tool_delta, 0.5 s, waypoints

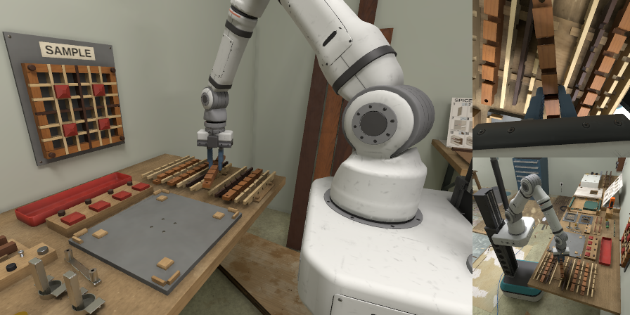R -66 288 780, 0 100 0, 99 1 -12, 21. Base. Camera 361, 0 31 95, 100 -1 0

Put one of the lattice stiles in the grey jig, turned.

R426481500500499429479 B500500500
